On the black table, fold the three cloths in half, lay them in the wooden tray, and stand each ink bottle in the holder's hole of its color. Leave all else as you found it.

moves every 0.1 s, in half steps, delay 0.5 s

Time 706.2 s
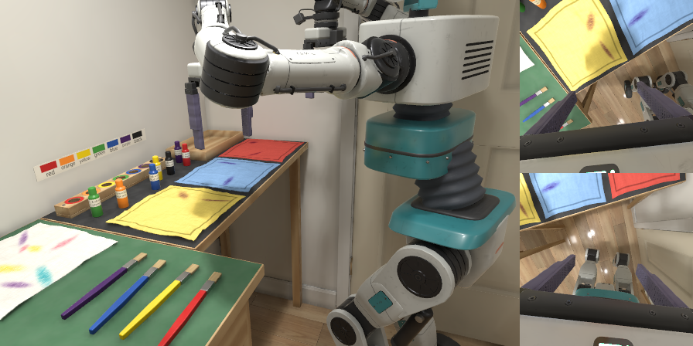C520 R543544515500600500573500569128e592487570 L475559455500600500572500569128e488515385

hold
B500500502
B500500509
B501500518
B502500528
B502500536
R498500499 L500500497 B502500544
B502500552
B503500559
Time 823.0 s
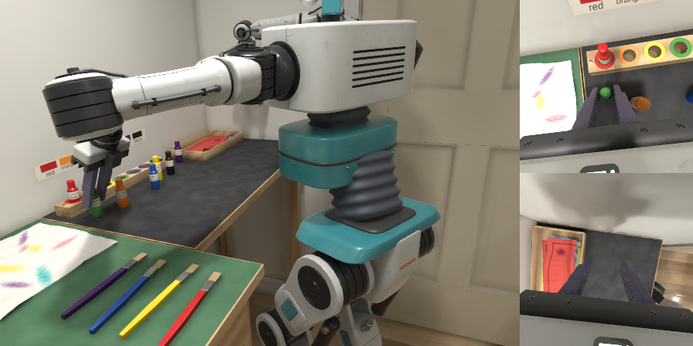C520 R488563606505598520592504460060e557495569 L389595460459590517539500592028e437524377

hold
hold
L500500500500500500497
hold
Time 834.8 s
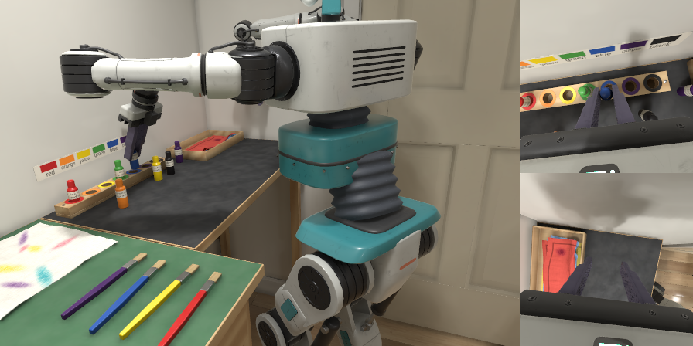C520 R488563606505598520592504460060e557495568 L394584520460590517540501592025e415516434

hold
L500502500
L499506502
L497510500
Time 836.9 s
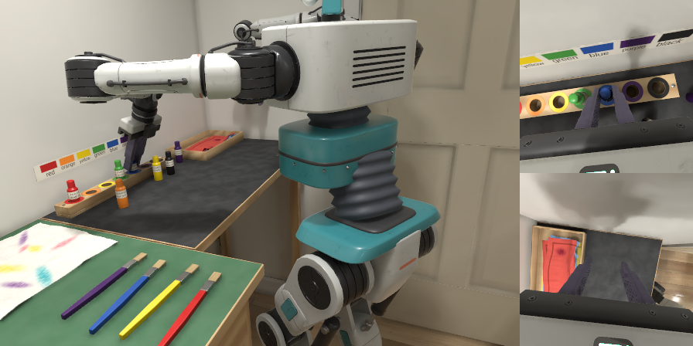C520 R488563606504598520592504460060e557495569 L393593521459590517540500592025e415519436

hold
hold
L500502500500500500515
hold
hold
L500500500
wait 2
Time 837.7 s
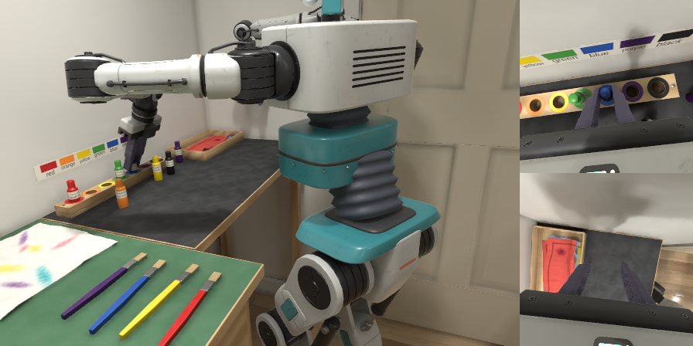C520 R488563606505598520592504460060e557495569 L393593521459590517540500592025e415519436

hold
L501492498
L504484495500500500503
L508470494
L514460493
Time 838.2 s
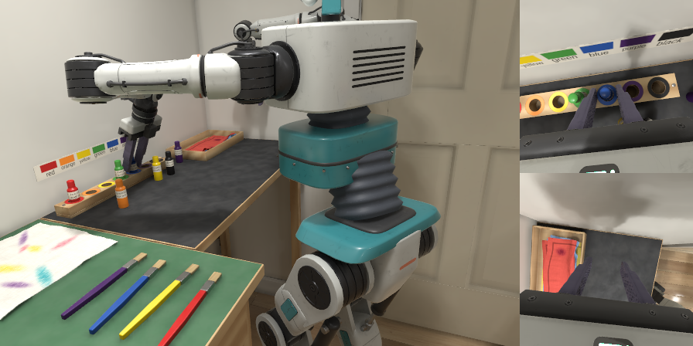C520 R488563606505598520592504460060e557495569 L393593521460590517540500592040e415519436

L521454494
L528456494
L540468505
L553480515
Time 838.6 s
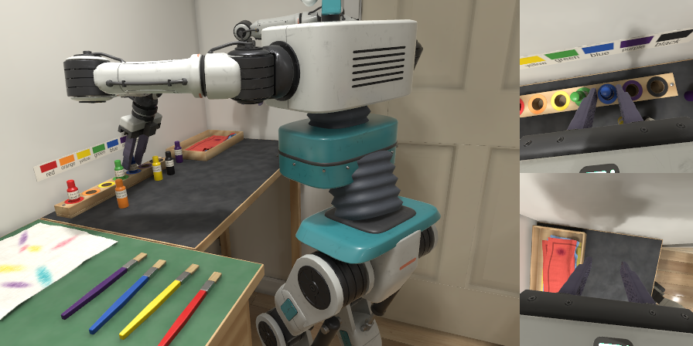C520 R488563606505598520592504460060e557495569 L394590520459590517540500592040e415518434

L561488524e504486539
L567494529
L573502531
L574508530
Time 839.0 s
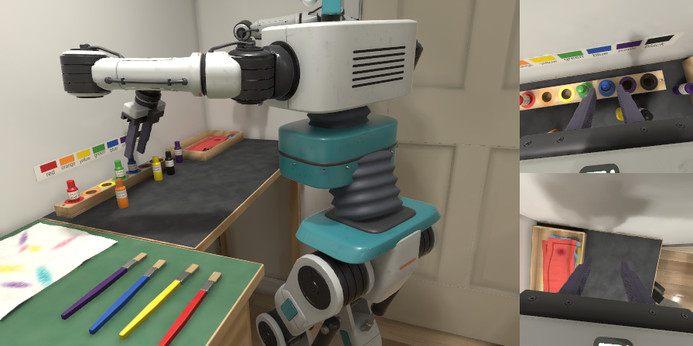C520 R488563606505598520592504460060e557495569 L401581520459590518540500592043e415515434

L561514524501500498500
L541522516
L515536513
L494546511e503516513
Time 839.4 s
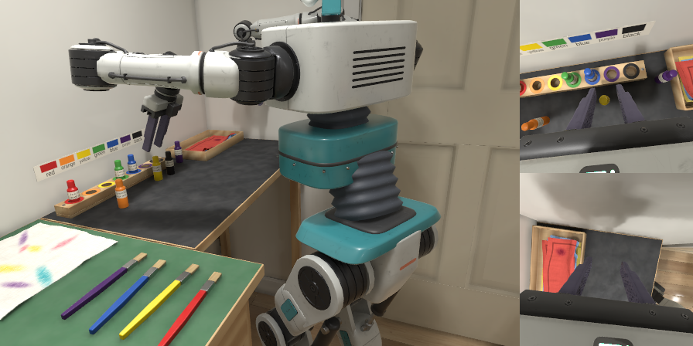C520 R488563606505598520592504460060e557495568 L417580526459590517540500592043e416514444

L481548510e501516506
L477544509e500516503
L482534506500500500500
L487520503
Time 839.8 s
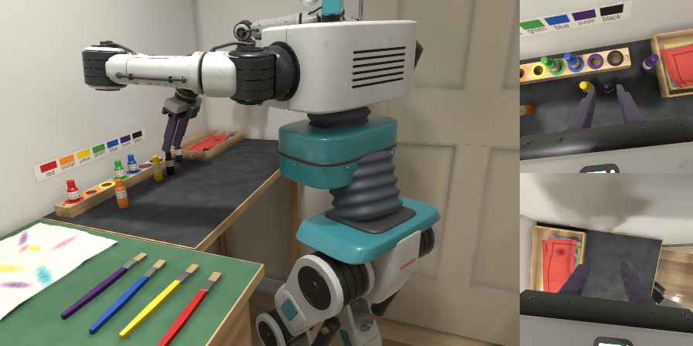C520 R488563606505598520592504460060e557495568 L424584530460590518540500592043e417516451

L493508502
hold
hold
hold
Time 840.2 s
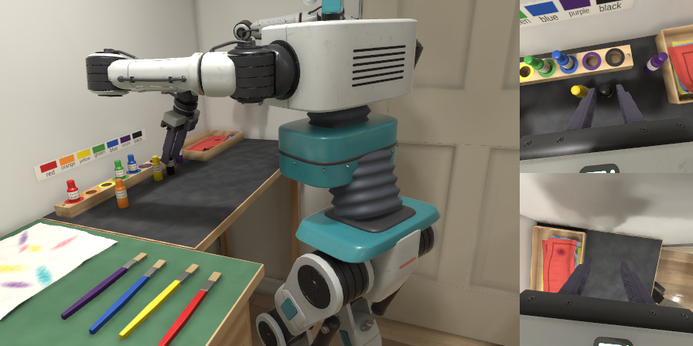C520 R488563606505598520592504460060e557495569 L420594532460590517540500592043e418519452

L500500500500500500497
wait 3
L500500500500500500497
hold
L500500500500500500497
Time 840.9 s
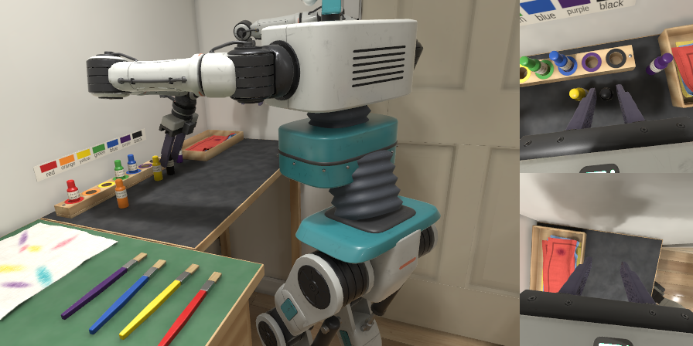C520 R488563606505598520592504460060e557495569 L419595532460590517540500592043e418520452

hold
L500500500500500500497
hold
L500500500500500500497
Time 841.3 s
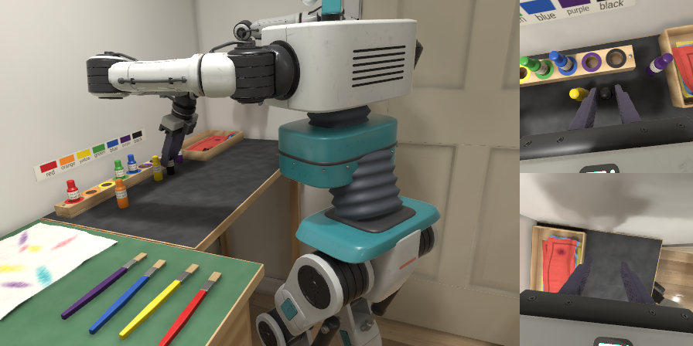C520 R488563606505598520592504460060e557495569 L419595532460590517540500592037e418520452

hold
L500500500500500500497
hold
L500500500500500500497
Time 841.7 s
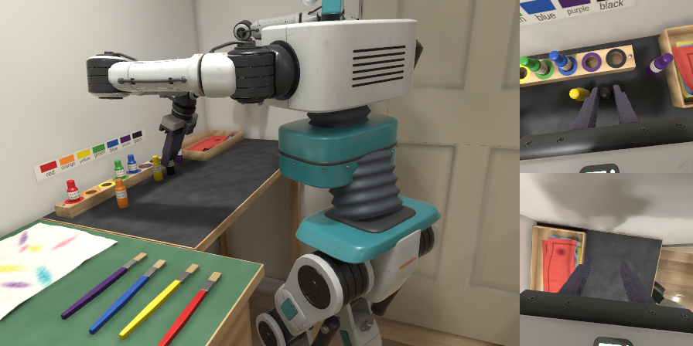C520 R488563606505598520592504460060e557495569 L419595532460590517540500592031e418520452

hold
hold
L500500500500500500497
hold
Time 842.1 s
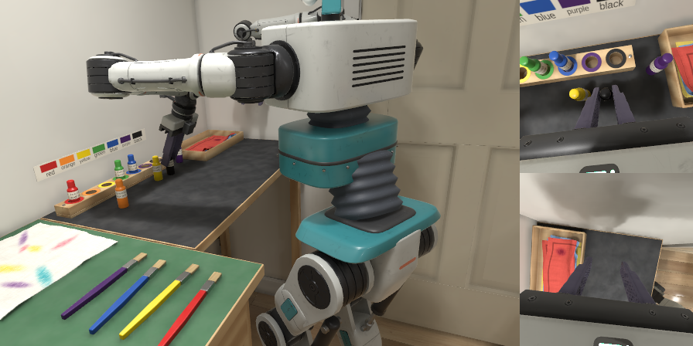C520 R488563606505598520592504460060e557495569 L419595532460590517540500592025e418520452

hold
L500488500
L499474502
L494456508
L484446516
L466454534
L451476550
L444494555e512496536
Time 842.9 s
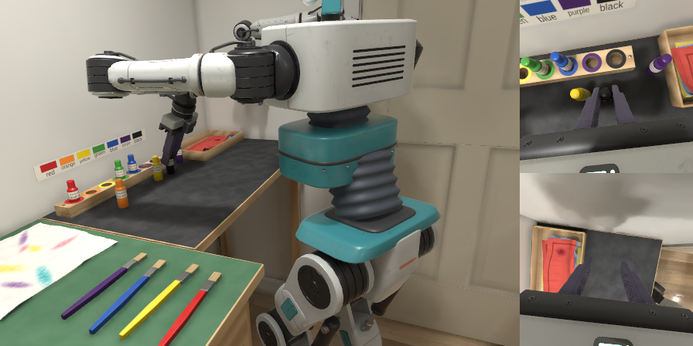C520 R488563606505598520592504460060e557495569 L419591532460590517540500592025e418519452

L448506550e512502533
L466510534e510504526
L484512516
L495508506
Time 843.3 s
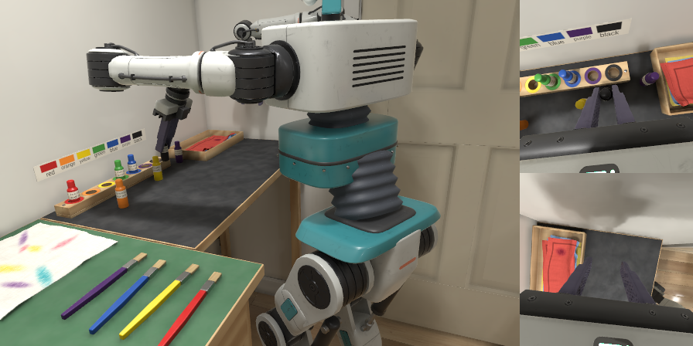C520 R488563606505598520592504460060e557495569 L411583540460590517540500592025e419516456

hold
hold
hold
L498502499
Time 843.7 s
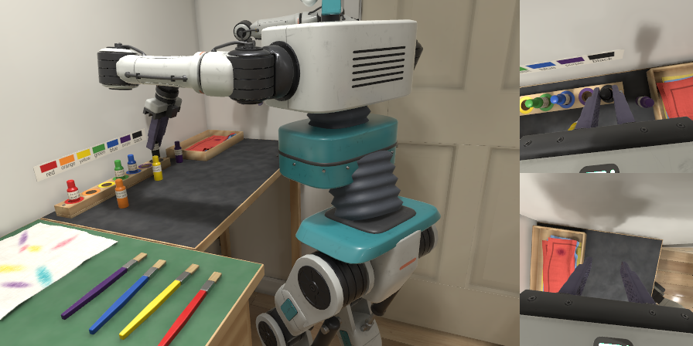C520 R488563606505598520592504460060e557495568 L405585546460590517540500592025e421516461

L500506500
L500510500
L500510500
L500510500
L500512500
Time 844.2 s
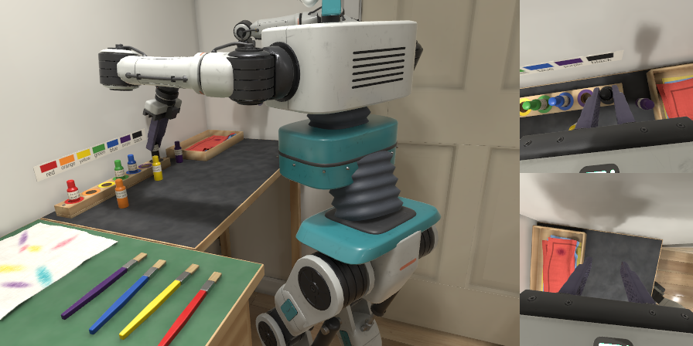C520 R488563606505598520592504460060e557495568 L404585547460590517540500592025e421517461

L500512500
L500512500
L500510500
L500510500
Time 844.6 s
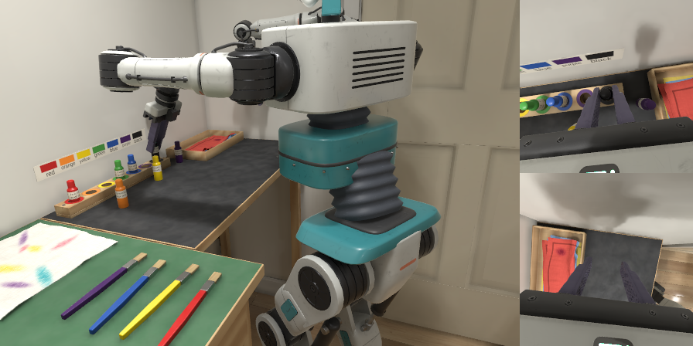C520 R488563606505598520592504460060e557495568 L404588547460590517540500592025e421518461

L500512500
L500512500
L500512500
L500512500
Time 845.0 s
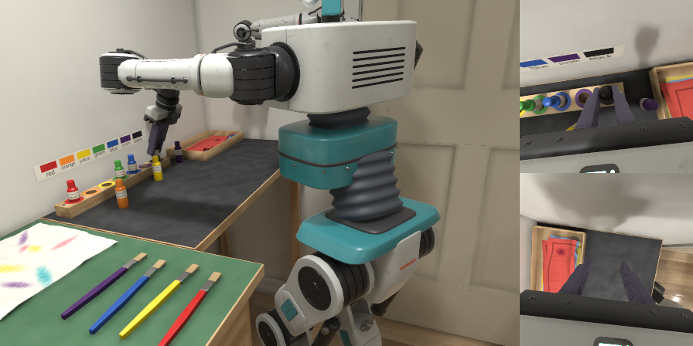C520 R488563606505598520592504460060e557495568 L404590547460590517540500592025e421519462

L501508498
L500500500
hold
hold
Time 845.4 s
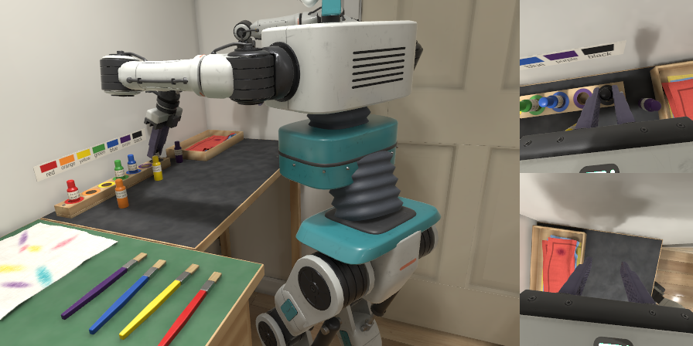C520 R488563606505598520592504460060e557495568 L404593547460590517540500592025e421520462

hold
hold
hold
L500500500500500500515
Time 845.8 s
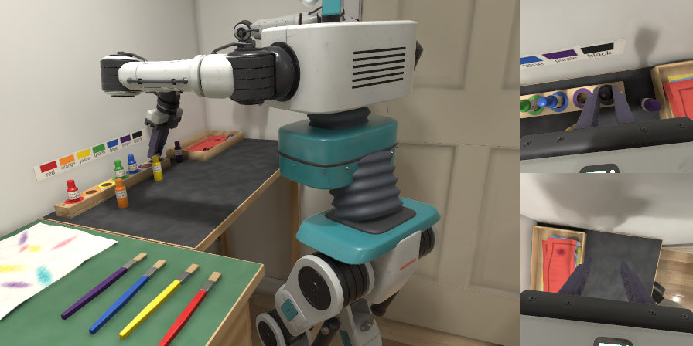C520 R488563606505598520592504460060e557495568 L404593547460590517540500592025e421520462

hold
hold
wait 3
L503494497
L506484492
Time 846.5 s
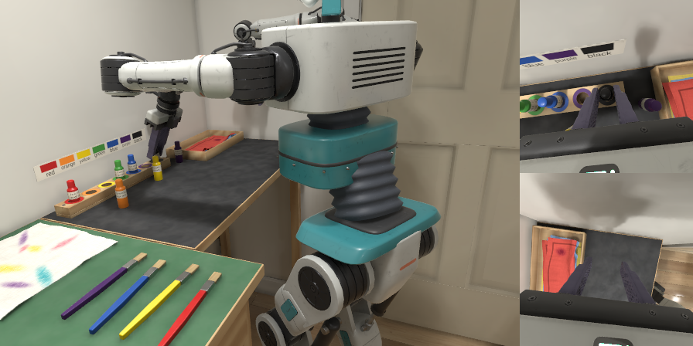C520 R488563606505598520592504460060e557495568 L404593547460590517540500592040e421520462

L510470490500500500497
L516460490
L521456494500500500500
L527458502
L536466519
L545476540
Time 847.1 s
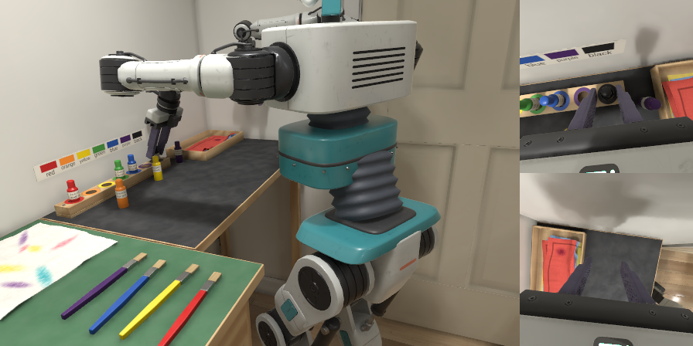C520 R488563606505598520592504460060e557495568 L406589546460590518540500592040e420519460

L553490552500500500500e528490557
L555502553e531494557
L550512546e530500551
L539524537e527510543
